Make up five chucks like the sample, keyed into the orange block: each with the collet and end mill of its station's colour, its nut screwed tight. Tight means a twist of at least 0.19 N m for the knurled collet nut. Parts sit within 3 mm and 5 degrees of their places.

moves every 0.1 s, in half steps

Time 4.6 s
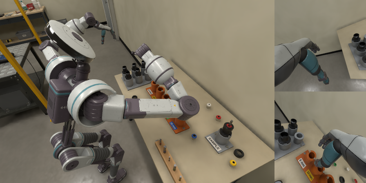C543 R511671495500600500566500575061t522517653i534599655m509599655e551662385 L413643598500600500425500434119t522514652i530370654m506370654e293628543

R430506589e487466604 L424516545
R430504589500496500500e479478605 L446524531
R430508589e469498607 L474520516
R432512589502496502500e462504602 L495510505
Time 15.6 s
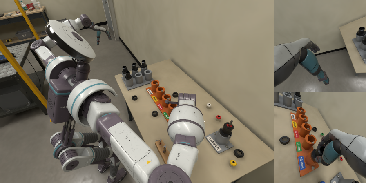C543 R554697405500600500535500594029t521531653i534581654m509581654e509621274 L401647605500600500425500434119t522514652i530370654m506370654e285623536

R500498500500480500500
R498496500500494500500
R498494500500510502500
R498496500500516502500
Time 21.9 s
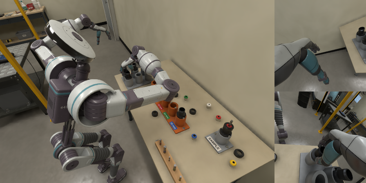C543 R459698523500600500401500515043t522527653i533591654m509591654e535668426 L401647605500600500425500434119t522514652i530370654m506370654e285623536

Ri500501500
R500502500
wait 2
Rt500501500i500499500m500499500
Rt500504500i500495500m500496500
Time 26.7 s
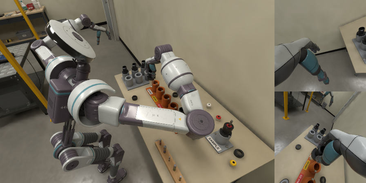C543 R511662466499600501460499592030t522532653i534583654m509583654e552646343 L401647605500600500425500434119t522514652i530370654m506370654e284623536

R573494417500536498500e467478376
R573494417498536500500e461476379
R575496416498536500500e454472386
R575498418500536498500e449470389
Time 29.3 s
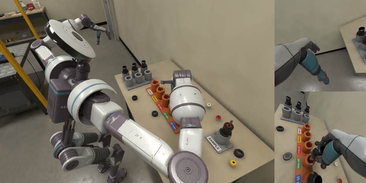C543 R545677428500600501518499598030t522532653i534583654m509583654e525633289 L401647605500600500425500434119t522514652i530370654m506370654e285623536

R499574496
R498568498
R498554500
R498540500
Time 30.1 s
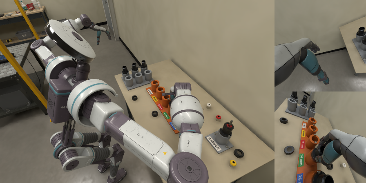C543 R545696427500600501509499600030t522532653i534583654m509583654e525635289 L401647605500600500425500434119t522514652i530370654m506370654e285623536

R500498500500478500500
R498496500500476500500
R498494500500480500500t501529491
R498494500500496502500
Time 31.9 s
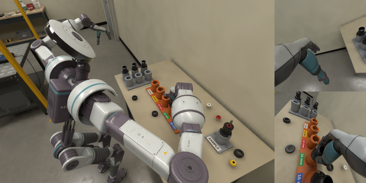C543 R545695427499600501505499600035t521530653i534586655m509585655e525636289 L401647605500600500425500434119t522514652i530370654m506370654e285623536

R496426511t500493500i499507500m500507500
R490424526t500491501i499510500m500509500
R479440556500496500500t500490500i500510500m500510500e541516552
R472460584500494500500t500492500i500507500m500508500
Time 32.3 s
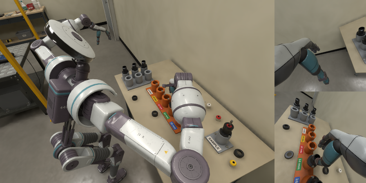C543 R544682431500600501505499600050t521523653i533594655m509593655e529637294 L401647605500600500425500434119t522514652i530370654m506370654e285623536

R466476601498494500500
R463486604498494500500
R463490604
R462494602502496500500e549524607
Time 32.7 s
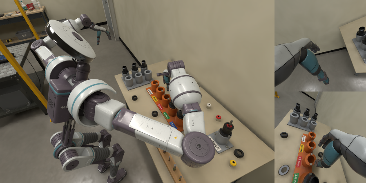C543 R536677454499600500500500600062t521517653i533599655m509600655e543645317 L401647605500600500425500434119t522514652i530370654m506370654e285623536

R462496602502494500500
R462496602502494498500
R463496604502494498500
R463496604500494500500
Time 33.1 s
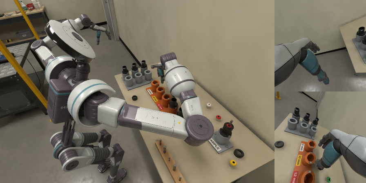C543 R528676476500600500496500600062t521517653i533599655m509600655e551650341 L401647605500600500425500433119t522514652i530370654m506370654e285623536

R463496604
R462496602502496500500e513504611
R462496602502494500500
R462494602502494498500
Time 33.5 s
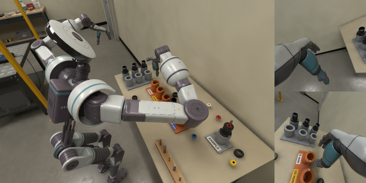C543 R520675497499600500493500600062t521517653i533599655m509600655e554651366 L401647605500600500425500434119t522514652i530370654m506370654e285623536

R462496602502494498500
R463496604
R463496604502496500500e486496608
R462496602502494500500e483492602
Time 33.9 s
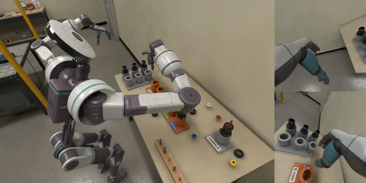C543 R512674519500600500489500599062t521517653i533599655m509600655e552652390 L401647605500600500425500433119t522514652i530370654m506370654e285623536

R464496601502494500500e477492601
R462498602502496500500e472494600
R463498604502496500500
R462502602502494500500
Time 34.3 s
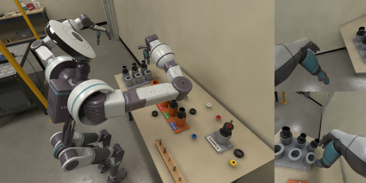C543 R504674541500600499485501599062t521517653i533599655m509600655e546650412 L401647605500600500425500434119t522514652i530370654m506370654e285623536

R464504601502494498500
R466512597502494498500
R471524582e461502567
R480534560504496499500e471508545
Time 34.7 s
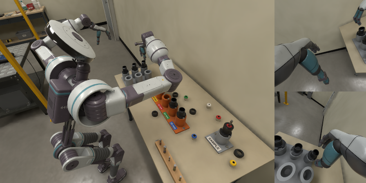C543 R497676561500600499481501598062t521517653i533599655m509600655e537650431 L401647606500600500425500433119t522514652i530370654m506370654e285623536

R491528532
R499516508
R504504499
hold
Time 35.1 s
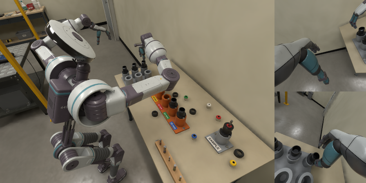C543 R496680565500600500480500598062t521517653i533599655m509600655e535651433 L401647605500600500425500434119t522514652i530370654m506370654e285623536

hold
hold
hold
hold
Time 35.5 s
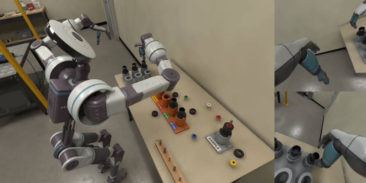C543 R496680565500600501480500598062t521517653i533599655m509600655e535651433 L401647605500600500425500434119t522514652i530370654m506370654e285623536

R502500498
hold
R502502500
hold
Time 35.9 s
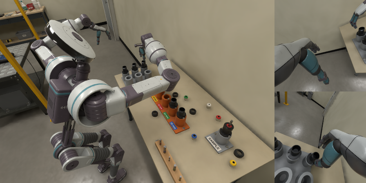C543 R496680565500600501480499598062t521517653i533599655m509600655e535651433 L401647605500600500425500434119t522514652i530370654m506370654e285623536

hold
R500520498t500503500i500498500m500498500
R500542498t500507500i500495500m500495500
R502558498498500500500
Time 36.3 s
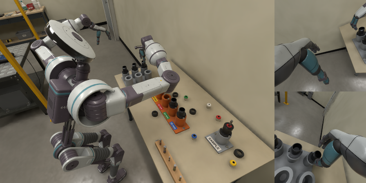C543 R496686564500600500480500598055t521521653i533596655m509596655e535654432 L401647605500600500425500434119t522514652i530370654m506370654e285623536

R502558500i500495500m500495500
R500556500i500498500m500498500
R500548500t501510499i500494499m500495499e499520492
R500532500t500501500i500499500m500498500
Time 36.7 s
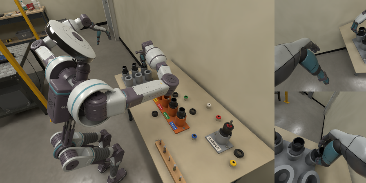C543 R496697564500600500480500598043t522528653i533590654m509591654e534660431 L401647605500600500425500434119t522514652i530370654m506370654e285623536

R500514500t500504500i500497500m500497500
Rt500496500i500502500m500501500
Rt500497500
hold
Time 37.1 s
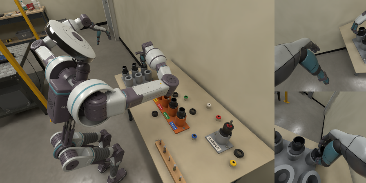C543 R496698564500600500480500598047t521524653i533592654m509592654e534660431 L401647605500600500425500434119t522514652i530370654m506370654e285623536

hold
Rt500501500i500499500m500499500
Rt500504500i500496500m500496500
hold
Rt500504500i500496500m500496500
Rt500503500i500496500m500496500
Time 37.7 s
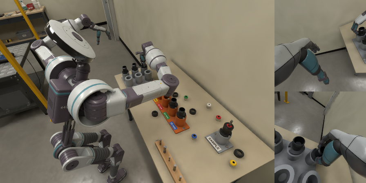C543 R496698564500600500480500598039t521528653i533588654m509588654e534660431 L401647605500600500425500434119t522514652i530370654m506370654e285623536

Rt500498500i500496500m500496500
Ri500496500m500496500
Ri500496500m501496500
Ri501500500m501496500
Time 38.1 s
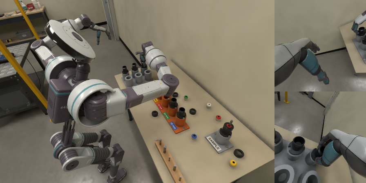C543 R496697564500600500480500598037t521526653i533584655m509583654e534660431 L401647605500600500425500434119t522514652i530370654m506370654e285623536

Rt501511499i500496499m500496499
Rt502523495i499490497m499492496
Rt503531491i498486496m499487494
Rt502526493i498488497m499488495
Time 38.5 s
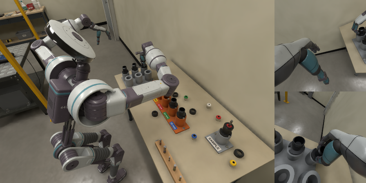C543 R496698564500600500480500598031t521531652i534582654m509582654e534660431 L401647605500600500425500434119t522514652i530370654m506370654e285623536

Rt502522494m499489496
Rt502525494i498487497m499487496
R500498500t503528492i498485496m500486495
Rt503530491m500485494
R500498500
R500496500t503527492i498486496m499487495
R500494500t502520495i499490497m499490496
R500492500t502522494i498489497m500489496
R500488500t503525493i498487496m500487495
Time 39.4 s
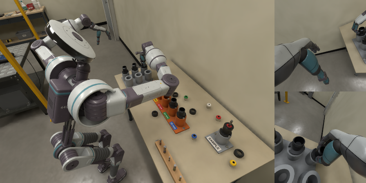C543 R496697564500600500480500598031t521530653i534582654m509582654e534660431 L401647606500600500425500434119t522514652i530370654m506370654e285623536

R500482500t503528492i498486496m500486495
R500474500t503530491i498485495m499485494
R498464500
R498450498
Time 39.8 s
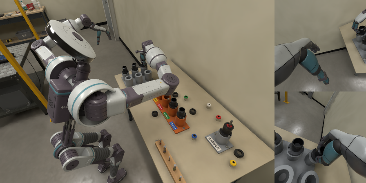C543 R496694564500600500480500598030t522531653i534582654m509582654e535659431 L401647606500600500425500434119t522514652i530370654m506370654e285623536

R498428498
R498416498
R498412498e505452507
R501414496500502500500e507452503
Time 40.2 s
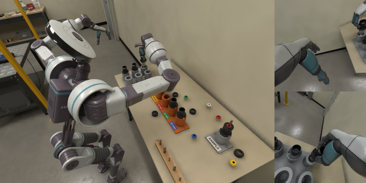C543 R496678564500600500480500598030t522531653i534581654m509582654e535652433 L401647606500600500425500434119t522514652i530370654m506370654e285623536

R506414485e510454496
R515428455500506500500e525466467
R525446423500510500500e540480436
R536466401500512500500e547494415
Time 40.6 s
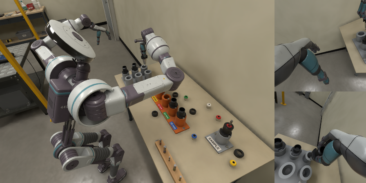C543 R500666554500600500485500599030t522531653i534581654m508582654e540645427 L401648606500600500425500434119t522514652i530370654m506370654e285623536

R539478394500510500500e545500407
R539488394498510500500e542502402
R537492396498510500500e536502403
R535490397498510500500e532500401
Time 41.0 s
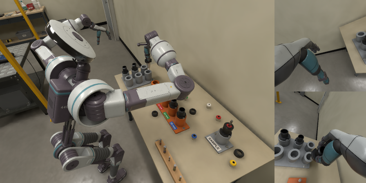C543 R508665532501600501493499600030t522531653i534581654m508581654e549646406 L401647606500600500425500434119t522514652i530370654m506370654e285623536

R535490395498510500500e528500400
R537490394498512500500e523496399
R539488394498512500500e519496395
R537490394498510500500e514496392
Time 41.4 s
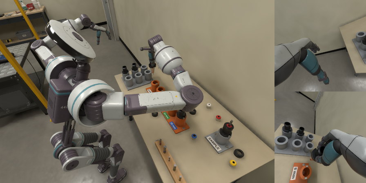C543 R516664510501600501501499600030t522531653i534581654m508581654e554646384 L401647606500600500425500434119t522514652i530370654m506370654e284623536

R537490394498510500500e510496389
R535490397498510500500t501529491m500486494e504494392
R537490396498510502500e499490387
R537490396498510502500e493488388
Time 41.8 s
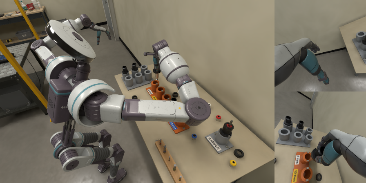C543 R523664489500600501508499600030t522531653i534581654m509582654e555646361 L401647606500600500425500434119t522514652i530370654m506370654e284623536

R537490394496510501500e489488384
R537490394498510500500e481486386
R537492394498512500500e474482385
R537494396498512500500e468482384
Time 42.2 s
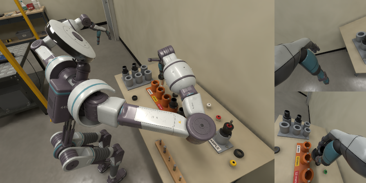C543 R531663467500600501516499599030t521531653i534581654m509582654e551643336 L401647605500600500425500434119t522514652i530370654m506370654e284623536

R534500401498510500500e463482389
R527518420498510500500e465488402
R517532444498508500500
R508526472
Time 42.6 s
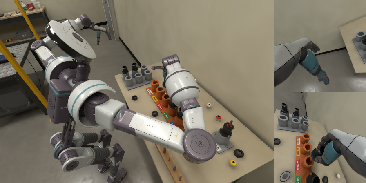C543 R536669452500600500522500598030t521531653i534581654m509582654e543641316 L401647605500600500425500434119t522514652i530370654m506370654e285623536

R503508493500502500500
hold
R498494500
hold
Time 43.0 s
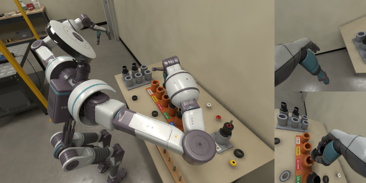C543 R536670452500600500523500597030t521531653i534581654m509582654e542641314 L401647606500600500425500434119t522514652i530370654m506370654e285623536

hold
hold
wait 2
R496490501
hold
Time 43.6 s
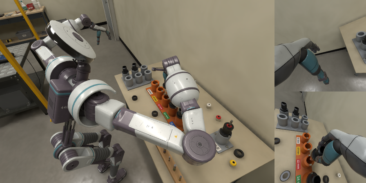C543 R536670452500600500522500597030t521531653i534581654m509582654e542641314 L401647605500600500425500434119t522514652i530370654m506370654e285623536

hold
hold
R500518498
R499544496
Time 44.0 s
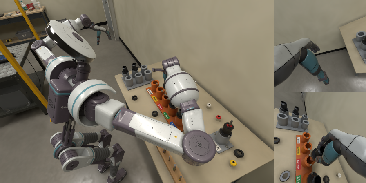C543 R536673451500600500523500597030t521531653i534581654m509582654e542642314 L401647605500600500425500434119t522514652i530370654m506370654e285623536

R499568496498500502500
R500572498
R500568498500500500500
R498554498
